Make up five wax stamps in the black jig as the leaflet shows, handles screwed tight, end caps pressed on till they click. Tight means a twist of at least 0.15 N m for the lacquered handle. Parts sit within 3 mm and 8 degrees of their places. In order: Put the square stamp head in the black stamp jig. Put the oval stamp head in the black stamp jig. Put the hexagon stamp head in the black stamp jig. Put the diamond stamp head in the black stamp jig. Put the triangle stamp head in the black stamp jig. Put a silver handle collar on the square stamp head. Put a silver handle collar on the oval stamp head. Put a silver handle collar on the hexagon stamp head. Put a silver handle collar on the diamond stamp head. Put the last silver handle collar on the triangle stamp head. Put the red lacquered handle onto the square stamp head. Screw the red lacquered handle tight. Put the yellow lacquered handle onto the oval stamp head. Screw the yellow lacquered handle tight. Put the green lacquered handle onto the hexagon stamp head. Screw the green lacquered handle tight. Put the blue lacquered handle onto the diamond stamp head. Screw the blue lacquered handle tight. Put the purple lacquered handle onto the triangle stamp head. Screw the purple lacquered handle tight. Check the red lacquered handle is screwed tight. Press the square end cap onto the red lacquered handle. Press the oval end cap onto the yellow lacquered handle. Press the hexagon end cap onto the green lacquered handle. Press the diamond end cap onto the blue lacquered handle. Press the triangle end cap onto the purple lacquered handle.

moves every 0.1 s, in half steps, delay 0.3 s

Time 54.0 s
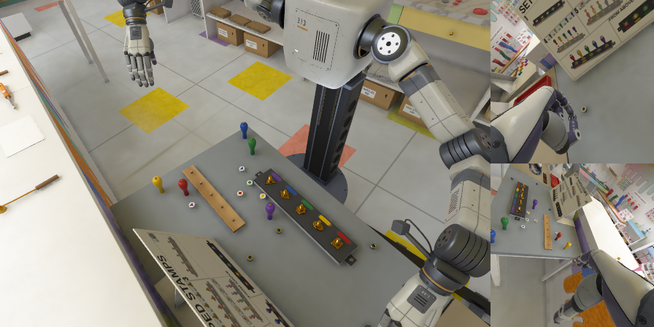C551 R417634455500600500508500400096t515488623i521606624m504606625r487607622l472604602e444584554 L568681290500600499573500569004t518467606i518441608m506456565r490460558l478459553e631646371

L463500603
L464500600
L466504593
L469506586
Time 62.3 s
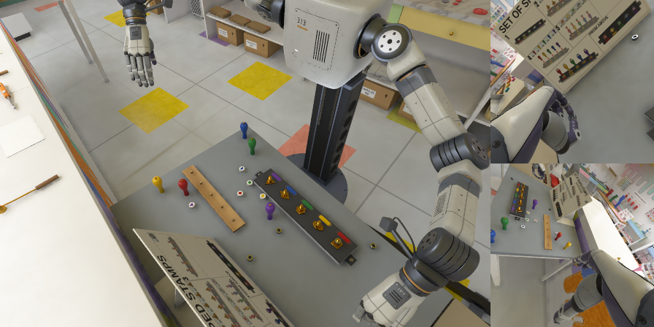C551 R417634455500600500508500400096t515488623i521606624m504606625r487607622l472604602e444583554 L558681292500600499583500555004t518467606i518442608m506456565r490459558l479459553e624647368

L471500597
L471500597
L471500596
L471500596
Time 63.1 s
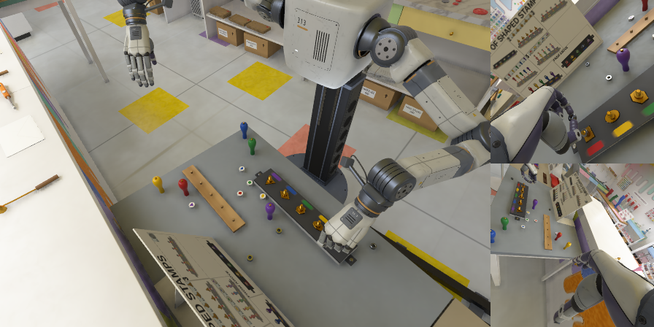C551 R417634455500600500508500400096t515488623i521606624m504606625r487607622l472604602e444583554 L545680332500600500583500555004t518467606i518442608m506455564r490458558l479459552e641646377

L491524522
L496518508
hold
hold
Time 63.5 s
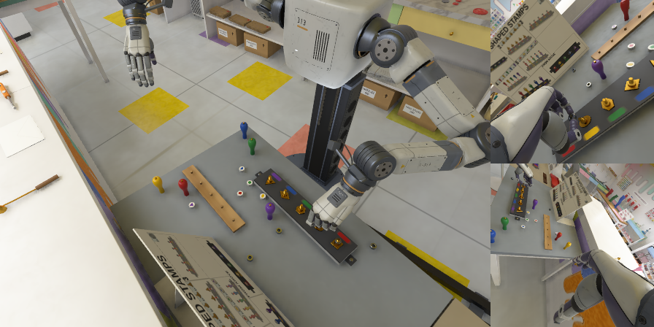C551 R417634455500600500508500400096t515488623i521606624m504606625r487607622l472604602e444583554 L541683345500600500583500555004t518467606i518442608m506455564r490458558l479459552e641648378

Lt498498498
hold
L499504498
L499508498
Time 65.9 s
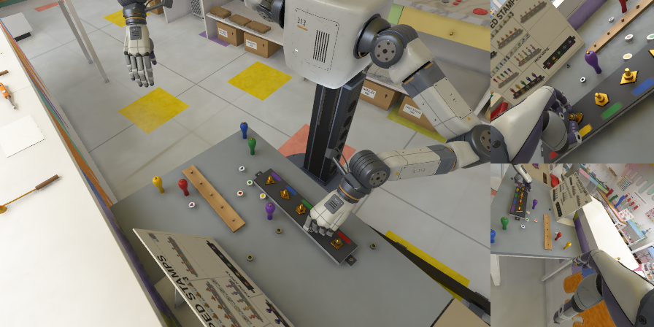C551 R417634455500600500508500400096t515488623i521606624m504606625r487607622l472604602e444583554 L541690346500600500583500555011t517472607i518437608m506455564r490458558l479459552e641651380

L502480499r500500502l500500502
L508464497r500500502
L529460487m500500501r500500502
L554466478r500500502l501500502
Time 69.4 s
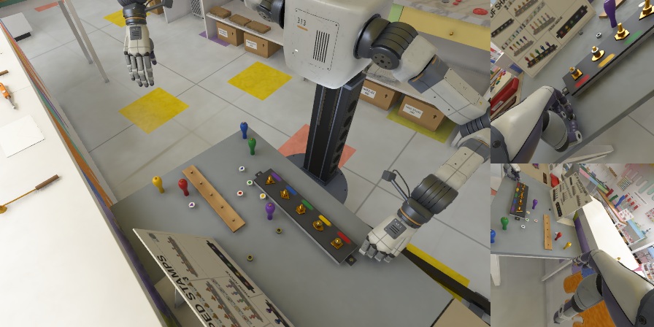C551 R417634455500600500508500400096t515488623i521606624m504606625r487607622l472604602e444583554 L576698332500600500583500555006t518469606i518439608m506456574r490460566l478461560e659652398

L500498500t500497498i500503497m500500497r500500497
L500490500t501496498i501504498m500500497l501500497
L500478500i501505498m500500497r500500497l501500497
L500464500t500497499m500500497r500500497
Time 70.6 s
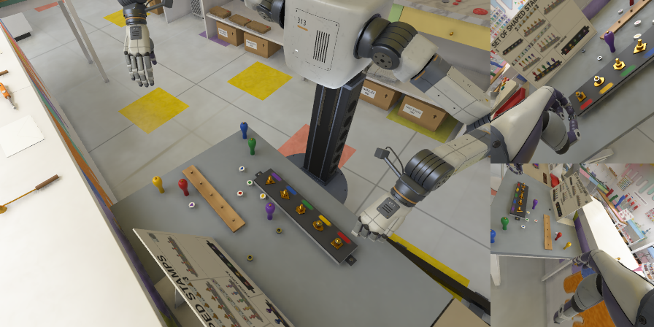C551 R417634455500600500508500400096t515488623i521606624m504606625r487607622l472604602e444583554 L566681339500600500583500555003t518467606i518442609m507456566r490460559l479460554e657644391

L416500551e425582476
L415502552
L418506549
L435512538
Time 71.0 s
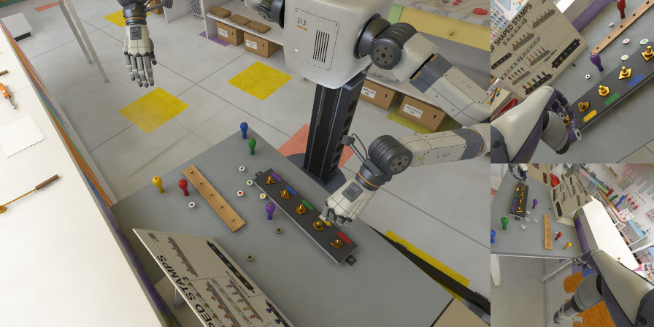C551 R417634455500600500508500400096t515488623i521606624m504606625r487607622l472604602e444583554 L549680349500600500583500555004t518467606i518442609m507455564r490459558l478459552e649641381

L463522522
L488520509
L499510503
hold
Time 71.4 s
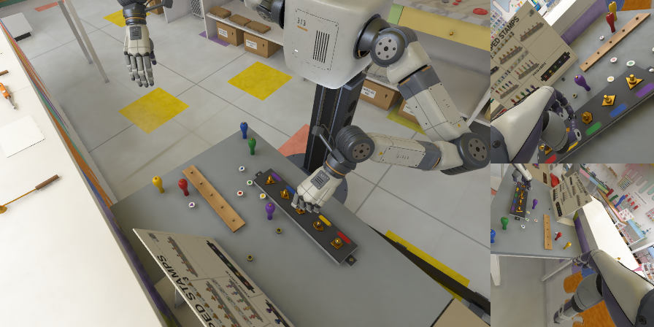C551 R417634455500600500508500400096t515488623i521606624m504606625r487607622l472604602e444583554 L532682358500600500583500555004t518467606i518442609m507455564r490458557l478459552e632656377

hold
hold
L499504498
L499508498
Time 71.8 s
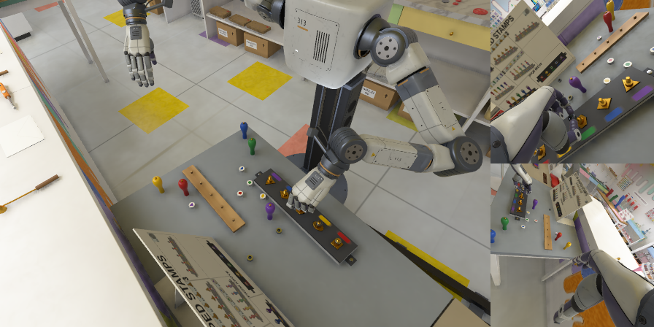C551 R417634455500600500508500400096t515488623i521606624m504606625r487607622l472604602e444583554 L531684359500600500583500555004t518467606i518442609m507455564r490458557l478459552e631659378

L499510498
L499508498
L500510500
L500512500
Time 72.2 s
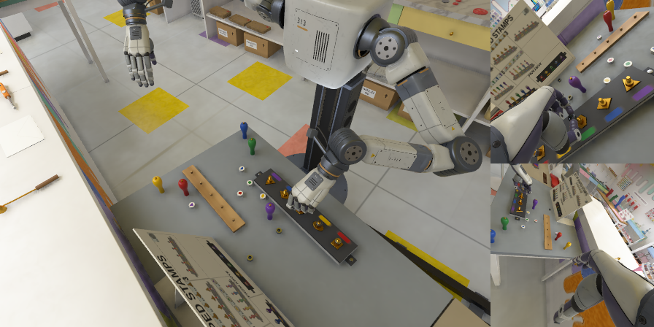C551 R417634455500600500508500400096t515488623i521606624m504606625r487607622l472604602e444584554 L530685359500600500583500555004t518467606i518442608m507455564r490458557l478459552e631659378

L500514500
L500514500
L500516500
L500514500
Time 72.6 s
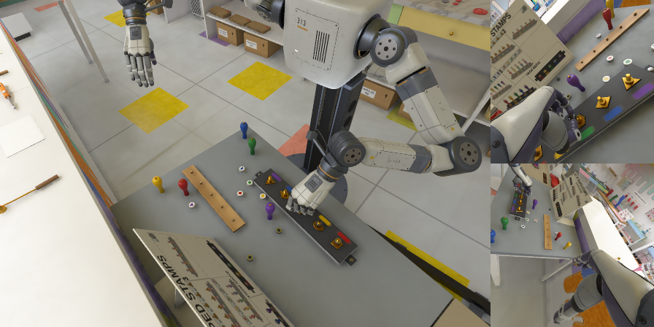C551 R417634455500600500508500400096t515488623i521606624m504606625r487607622l472604602e444584554 L530687359500600500583500555004t518467606i518442608m507455564r490458557l478459552e631659379

hold
hold
hold
Lt500499499i501503499
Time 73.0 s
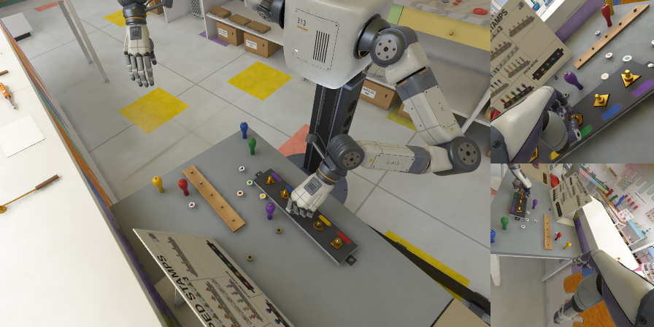C551 R417634455500600500508500400096t515488623i521606624m504606625r487607622l472604602e444584554 L530690359500600500583500555004t518467606i518442609m507455564r490458557l478459552e631660380

Lt500499500i500501500
Lt500502500i500498500
Lt500505500i499496500
Lt500509501i499490499m500501502r500500502l500500502
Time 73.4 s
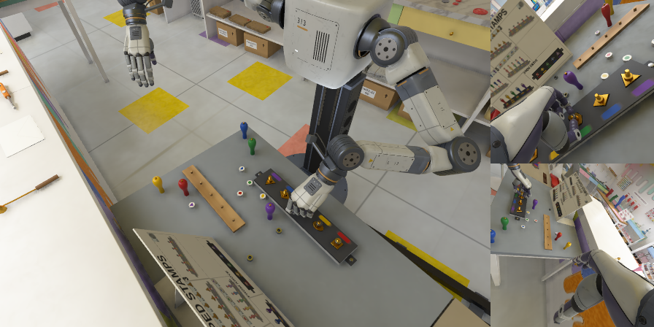C551 R417634455500600500508500400096t515488623i521606624m504606625r487607622l472604602e444584554 L530690359500600500583500555004t518467606i518442609m507455564r490458557l478459552e631660380

Lt499507501m500501505r500502503l500500503
Lt499502500i499495499m500501507r500501506l500500503
Lm500500506l501502505
L500490500i500501500m500500505r500500504l501502503
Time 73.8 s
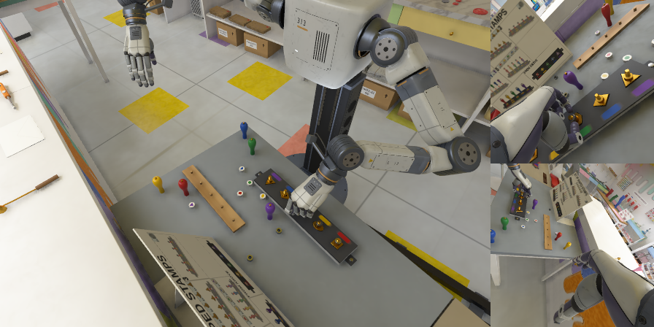C551 R417634455500600500508500400096t515488623i521606624m504606625r487607622l472604602e444584554 L530690359500600500583500555011t518472607i518437609m507456565r490459558l478459552e631660380

L499472498l501501503
L488454490500488500500r500500502
L469444473500470500500
L445452454500448500500
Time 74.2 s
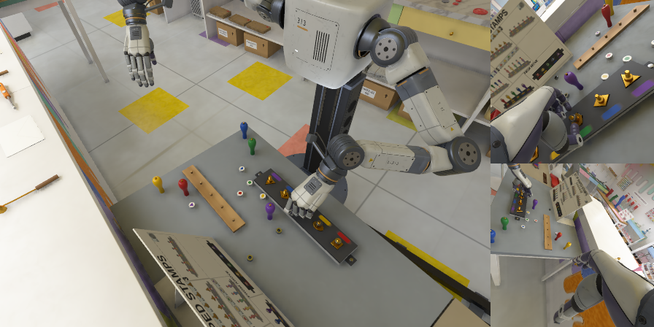C551 R417634455500600500508500400096t515488623i521606624m504606625r487607622l472604602e444584554 L530689359500600500583500555015t517474607i517432608m507457573r490460564l479461558e631660380

L426476435499428498500
L413494425499414498500
L410500422499412498500
L412504426497412499500
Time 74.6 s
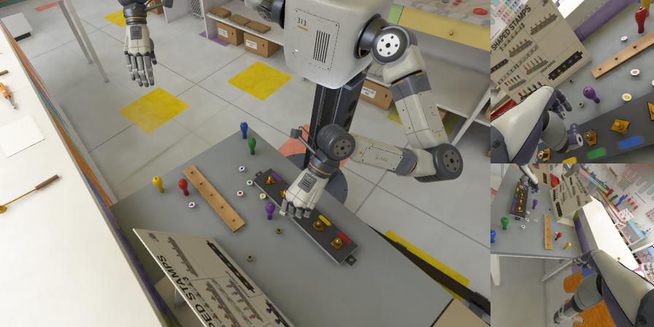C551 R417634455500600500508500400096t515488623i521606624m504606625r487607622l472604602e444583554 L523679352500600500566500575015t517474607i517432608m507457574r490460566l479460559e619662376

L412510426497412499500
L423528434497424499500
L439552448497438499500
L460564466497458499500
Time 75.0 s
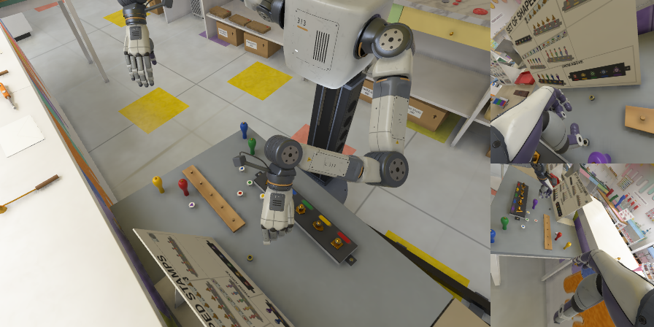C551 R417634455500600500508500400096t515488623i521606624m504606625r487607622l472604602e444583554 L505679336500600501508499600015t517474607i517432608m507457574r490460566l479460559e585665374

L483554483498480501500
L497536492
L502520499498498501500
L500506500
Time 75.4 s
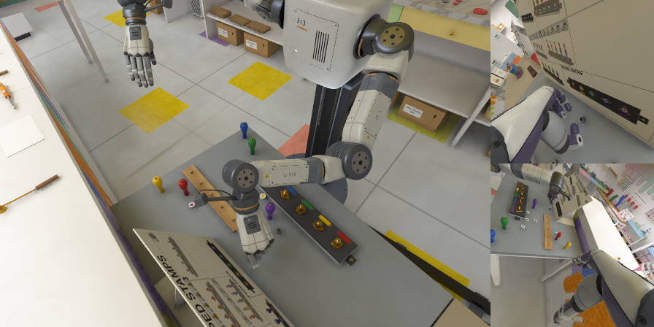C551 R417634455500600500508500400096t515488623i521606624m504606625r487607622l472604602e444583554 L493689326501600501469499595015t517474607i517432608m507457574r490460566l479460559e562660379

hold
hold
L500508500
L501516497
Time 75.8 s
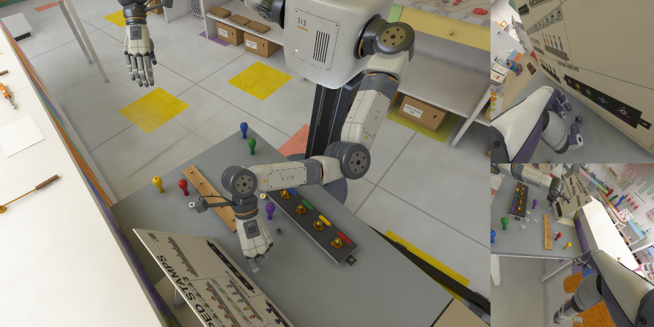C551 R417634455500600500508500400096t515488623i521606624m504606625r487607622l472604602e444583554 L493692326500600500468500595015t517474607i517432608m507457574r490460566l479460559e561661380

L501522497e506502500
L500524500
L500520500
L500516500
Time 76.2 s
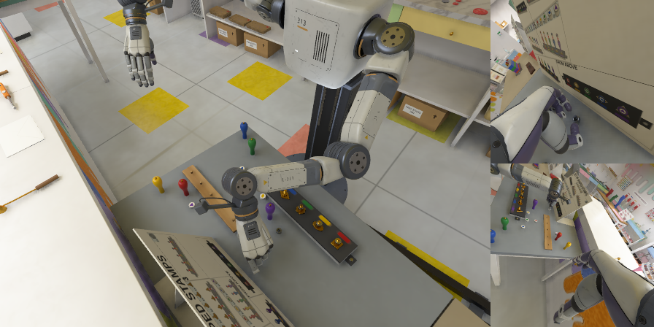C551 R417634455500600500508500400096t515488623i521606624m504606625r487607622l472604602e444584554 L493694325500600500468500595015t517474607i517432608m507457574r490460566l479460559e561662381

hold
hold
hold
Lt500495500i500505500
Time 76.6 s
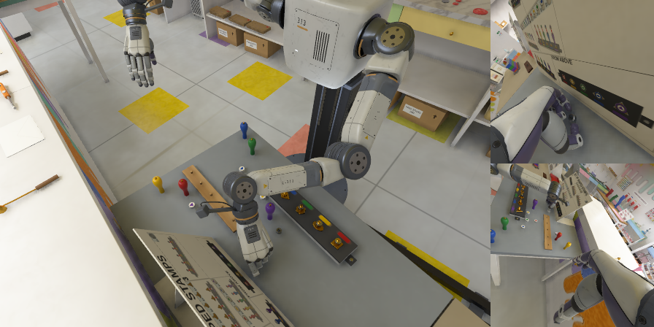C551 R417634455500600500508500400096t515488623i521606624m504606625r487607622l472604602e444583554 L493698325500600500468500595015t517474607i517432608m507457574r490460566l479460559e562662381

hold
Li500505500
Li500505500
Lt500499500i500505500
Lt500498500i500505500
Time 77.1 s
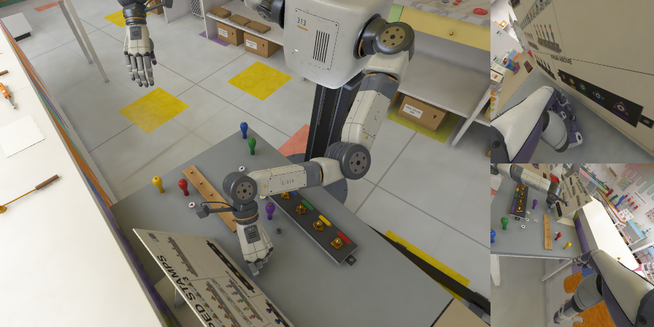C551 R417634455500600500508500400096t515488623i521606624m504606625r487607622l472604602e444583554 L493698325500600500468500595009t517470607i518437608m507457574r490460566l479460559e562662381

Li500501500
Lt500499499i500502499
Lt501497498i501503498m500500497r500500497l500500498
hold
Lt501496498i501505498m500500497r500500497l501500497e505492492
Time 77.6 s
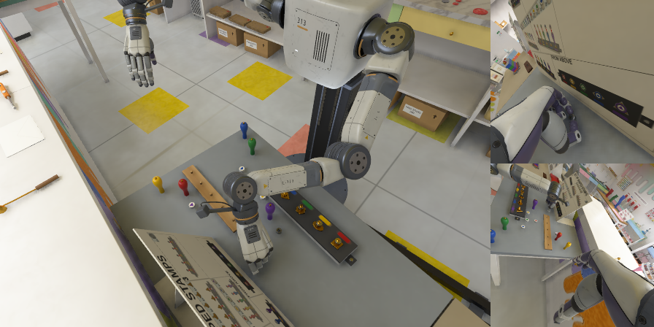C551 R417634455500600500508500400096t515488623i521606624m504606625r487607622l472604602e444583554 L493698325500600500468500595005t517469607i518441608m507457574r490460566l479460559e562662381

L498500501t500497499m500500497r500500497e513478476
Lm500500497l501499498e518466466
Lm500500497r500500497l500500498e518462466
Le516456467
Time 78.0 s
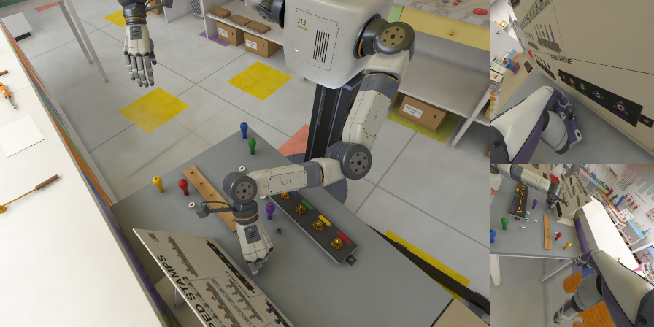C551 R417634455500600500508500400096t515488623i521606624m504606625r487607622l472604602e444583554 L493698325500600500468500595004t518467606i518441608m507456571r490460563l479460556e562662380

Lm500500497r500499498l500500498e513456470
Le509456473
L500500500e508456476
Lm500499499r500499499l500499499e506452476
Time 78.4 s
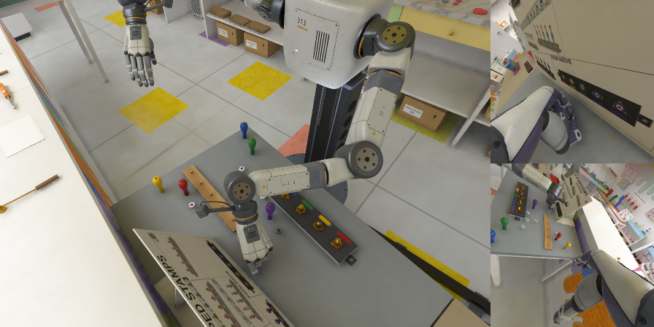C551 R417634455500600500508500400096t515488623i521606624m504606625r487607622l472604602e444583554 L493698325500600499468501595004t518467606i518441608m507456567r490460560l479460554e565654373

Le503452480
Le498450482
Lr500499499e499452485
Le495448487
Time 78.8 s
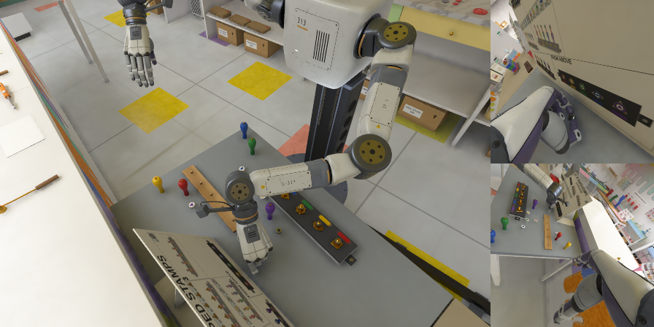C551 R417634455500600500508500400096t515488623i521606624m504606625r487607622l472604602e444583554 L493698325500600500468501595004t518467606i518441608m507456565r490459558l478459553e566645368

Le492448490
Le491446493
Le488448496
Le485448499
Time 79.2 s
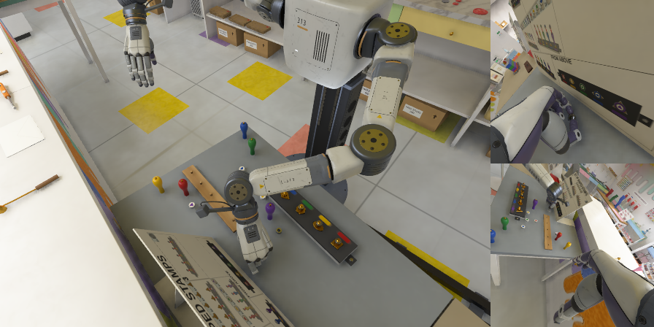C551 R417634455500600500508500400096t515488623i521606624m504606625r487607622l472604602e444583554 L493698325500600500468500595004t518467606i518441608m507455565r490458558l478459552e566634365

Le482450502
L500494500
L500486500e496480499
L500474500e501482497
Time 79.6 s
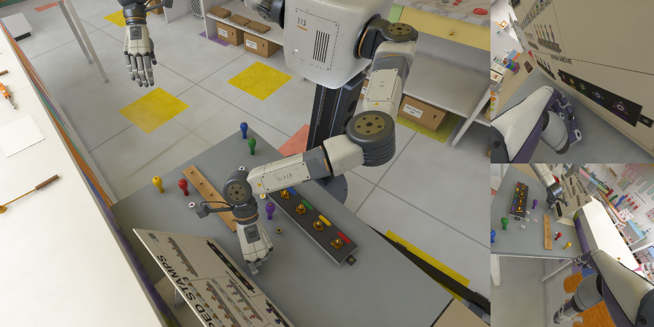C551 R417634455500600500508500400096t515488623i521606624m504606625r487607622l472604602e444583554 L493698325500600500468500595004t518467606i518441608m507455565r490458558l478459552e563623364

L500458500e505472496
L505434509
L513410523
L528412547
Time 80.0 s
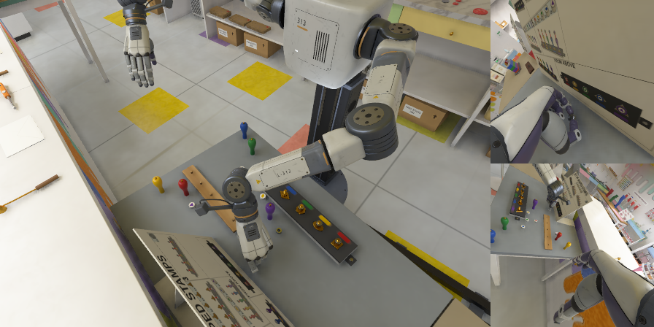C551 R417634455500600500508500400096t515488623i521606624m504606625r487607622l472604602e444583554 L493695325500600500468500595004t518467606i518441608m507455565r490458558l478459552e562617364

L542430570e552452485
L551458588e551462488
L553484594e545476490
L555500595
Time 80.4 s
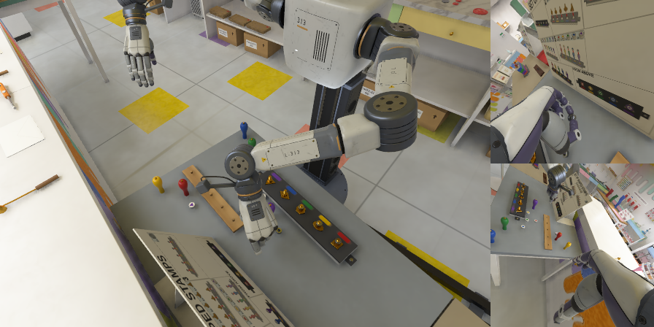C551 R417634455500600500508500400096t515488623i521606624m504606625r487607622l472604602e444583554 L497678332500600500468500595004t518467606i518441608m507455565r490458558l478459552e568608361

L554502591
L555504593
L553508594e512498498
L546524581
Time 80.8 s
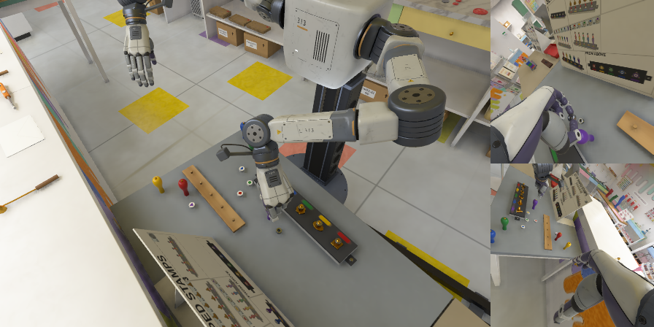C551 R417634455500600500508500400096t515488623i521606624m504606625r487607622l472604602e444583554 L508674351500600499468501595004t518467606i518441608m507455565r490458558l478459552e577603359

L536544566
L523552541t499498499i501506497
L510542516
L501524504
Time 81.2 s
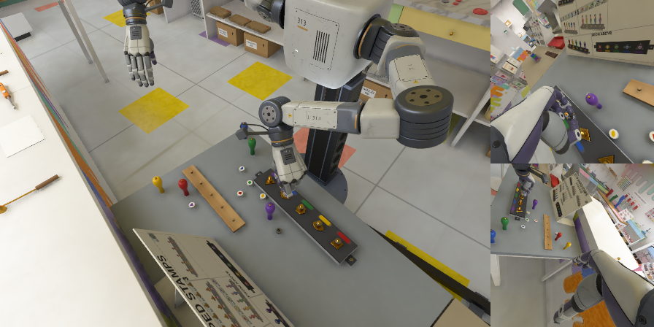C551 R417634455500600500508500400096t515488623i521606624m504606625r487607622l472604602e444584554 L517676368500600499468501595004t518467606i518441608m507455565r490458558l478459552e580603358

L500508500
L501502502
hold
hold
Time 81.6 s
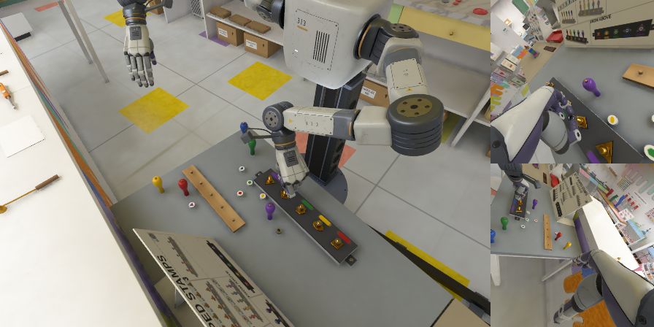C551 R417634455500600500508500400096t515488623i521606624m504606625r487607622l472604602e444584554 L520684373500600500468500595004t518467606i518441608m507455565r490458558l478459552e579608358

L499504498
L499506498
L501508497
L500508500
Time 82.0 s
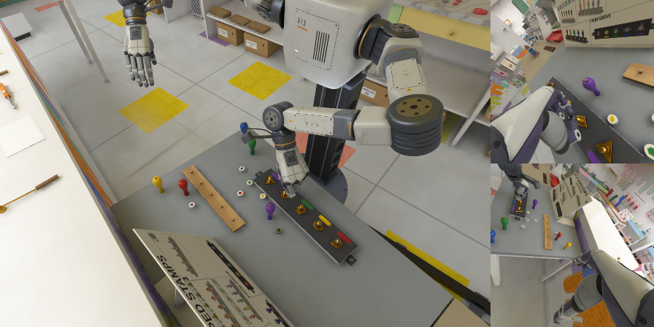C551 R417634455500600500508500400096t515488623i521606624m504606625r487607622l472604602e444584554 L520684373500600500468500595004t518467606i518441608m507455565r490458558l478459552e579609358

L500510500
L500512500
L500514500
L500516500
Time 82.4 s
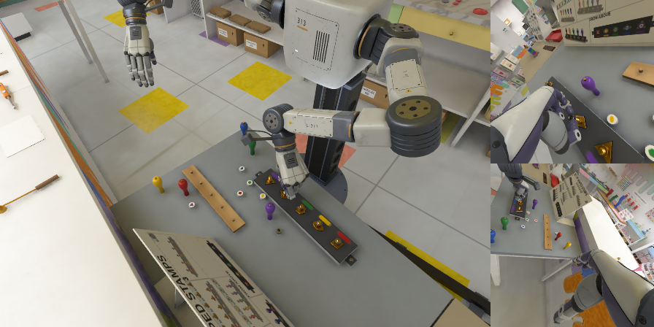C551 R417634455500600500508500400096t515488623i521606624m504606625r487607622l472604602e444584554 L520686373500600500468500595004t518467606i518441608m507455565r490458558l478459552e579609358

L500516500
L500512500
L500508500
hold
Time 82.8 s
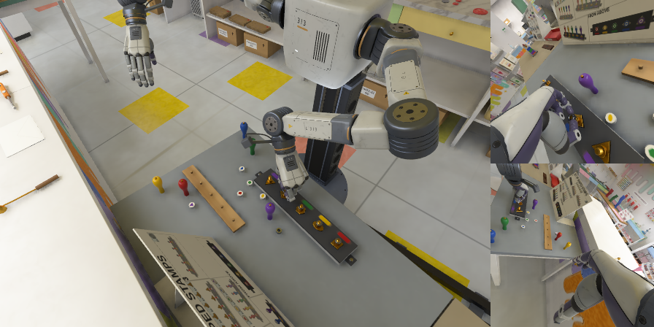C551 R417634455500600500508500400096t515488623i521606624m504606625r487607622l472604602e444584554 L520689373500600500468500595004t518467607i518441608m507455565r490458558l478459552e578611358

hold
Li501505497
Lt500499500i501502499
Lt500501500i500499500
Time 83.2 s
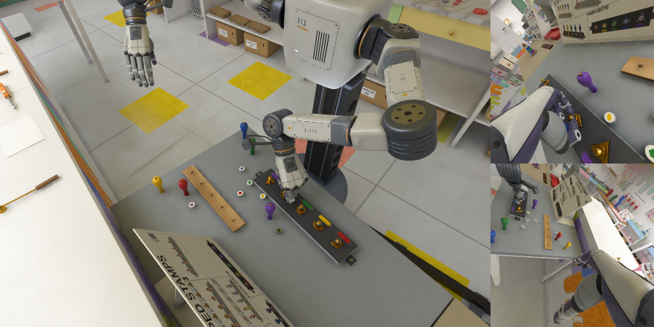C551 R417634455500600500508500400096t515488623i521606624m504606625r487607622l472604602e444584554 L520690373500600500468500595004t518467607i518441608m507455565r490458558l478459552e578612358

Lt500503500i500497500
Lt500505500i499495500
Lt499508500i498491500m500501504r500501502l500501502
Lt500504500i499494500m500500506r500503504l501502503
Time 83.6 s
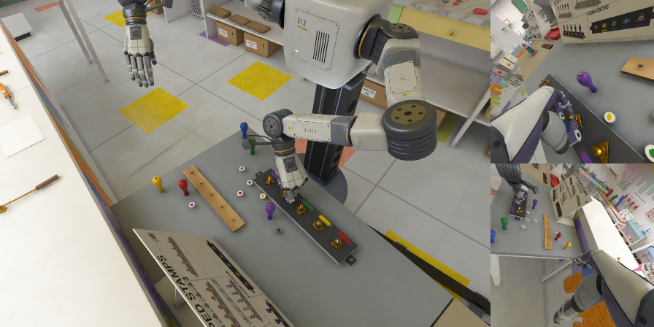C551 R417634455500600500508500400096t515488623i521606624m504606625r487607622l472604602e444584554 L520691373500600500468500595005t518468607i518440608m507455565r490458558l478459552e578612358

Lm500500506r500502507l501502503
L500498500t500499500m500500505l501502503
L500484500m499501504l500500502e502482499
L499464498500502500500r500500502l500500502
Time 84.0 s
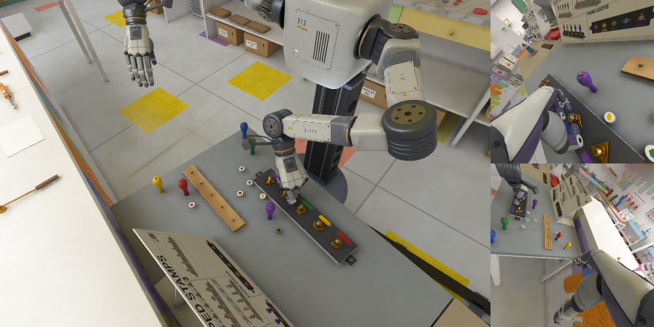C551 R417634455500600500508500400096t515488623i521606624m504606625r487607622l472604602e444584554 L520691373500600500468500595016t517475607i517432608m507456569r490460560l479460555e578612358

L497442491498518501500l500500502
L496428482500536500500r500500501
L492440467500560500500l500500502
L489468453500582500500e593472494
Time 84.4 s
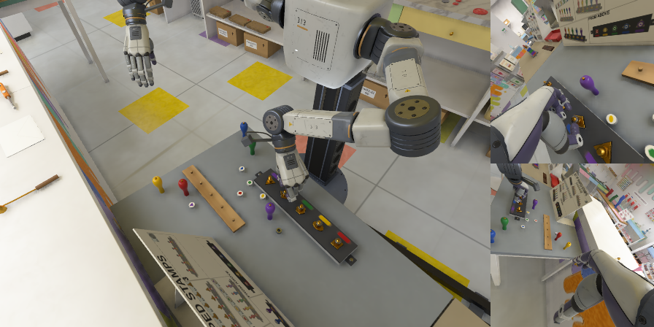C551 R417634455500600500508500400096t515488623i521606624m504606625r487607622l472604602e444583554 L520686372500600500470500595015t517474607i517432608m506457574r490460565l479461557e578609358

L487492445500596500500e607486497
L487498445500598500500e610496503
L487500447500598500500e598508507
L485500448501596502500e586508509
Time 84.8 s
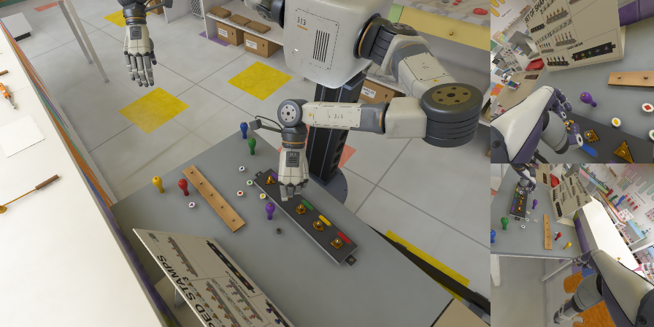C551 R417634455500600500508500400096t515488623i521606624m504606625r487607622l472604602e444583554 L518676365500600500517500598015t517474607i517432608m506457574r490460566l478461560e592602357

L488510453501586502500e552500509
L490520459501574502500e525496506
L491524463501564502500e507496502
L492540465501556502500e492514496
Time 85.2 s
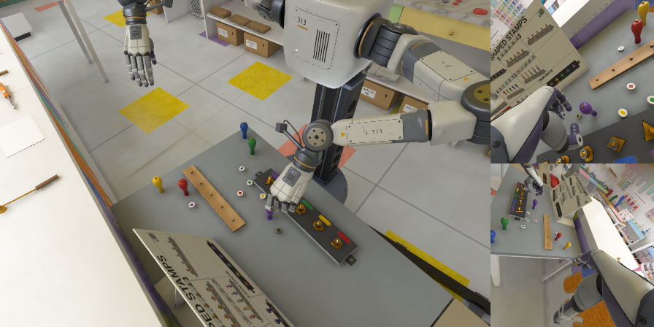C551 R417634455500600500508500400096t515488623i521606624m504606625r487607622l472604602e444583554 L516676354501600500576499565015t517474607i517432608m506457574r490460566l478461560e611602358

L492564471501550502500e485538493
L495570481499534503500e485548493
L498554490499516503500
L499528496
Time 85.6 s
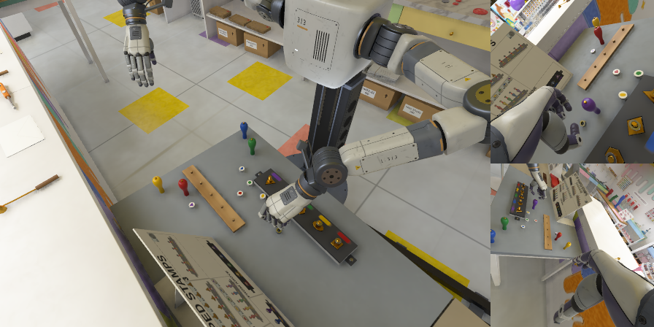C551 R417634455500600500508500400096t515488623i521606624m504606625r487607622l472604602e444583554 L514683347501600500597499525015t517474607i517432608m506457574r490460566l478461560e614602359

hold
hold
L501500502
hold
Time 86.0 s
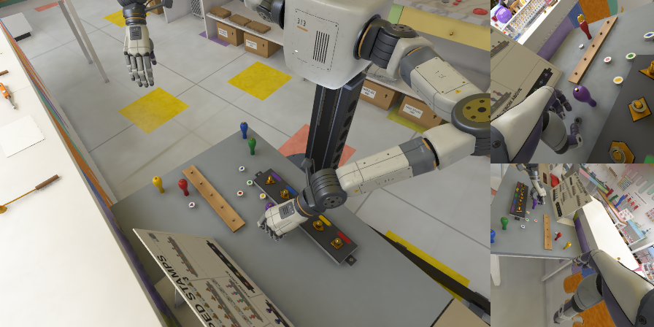C551 R417634455500600500508500400096t515488623i521606624m504606625r487607622l472604602e444584554 L513692345500600500599500514015t517474607i517432608m506457574r490460566l478461560e611609358

hold
L502504499
L502510499
L504520499
L502526499
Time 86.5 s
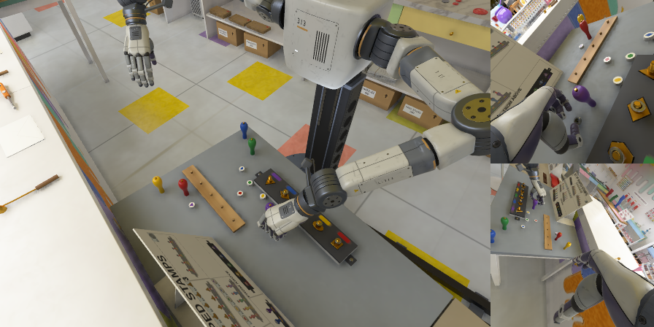C551 R417634455500600500508500400096t515488623i521606624m504606625r487607622l472604602e444584554 L513692345500600500599500514015t517474607i517432608m506457574r490460566l478461560e611609358

L502524499
L500516500
L500510500
hold
